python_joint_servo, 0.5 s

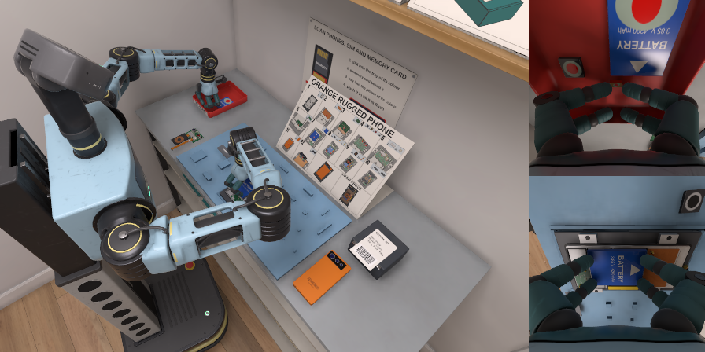R joints 90 14 -103 96 -91 77 -110, 411 18 39, 0 0 -100, 98 22 0, 55, tips 19 -36 119, 19 36 119, -19 36 119, -19 -36 119. L joints 71 71 -84 71 -91 84 -80, 449 513 6, -13 -1 -99, 18 -98 -1, 10, tips 19 13 109, 19 -13 109, -19 -13 109, -19 12 109. Torso joints 646. Base. Camera 175 -588 900, 28 56 -78, 90 -44 1
right.servo_j([1.576, 0.238, -1.800, 1.680, -1.594, 1.341, -1.915])
right.gripper.move(0.055)
right.move_thumb(0.019, -0.036, 0.119)
right.move_index(0.019, 0.036, 0.119)
right.move_middle(-0.019, 0.036, 0.119)
right.move_ring(-0.019, -0.036, 0.119)
left.servo_j([1.233, 1.240, -1.465, 1.242, -1.592, 1.463, -1.395])
left.gripper.move(0.010)
left.move_thumb(0.019, 0.013, 0.109)
left.move_index(0.019, -0.013, 0.109)
left.move_middle(-0.019, -0.013, 0.109)
left.move_ring(-0.019, 0.012, 0.109)
torso.move(0.646)
base.move(0.000, 0.000, 0.000)

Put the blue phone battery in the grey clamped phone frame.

right.servo_j([1.576, 0.239, -1.797, 1.680, -1.591, 1.340, -1.917])
right.gripper.move(0.057)
right.move_thumb(0.019, -0.036, 0.120)
right.move_index(0.019, 0.037, 0.120)
right.move_middle(-0.019, 0.037, 0.120)
right.move_ring(-0.019, -0.037, 0.120)
left.move_middle(-0.019, -0.012, 0.109)
left.move_ring(-0.019, 0.013, 0.109)
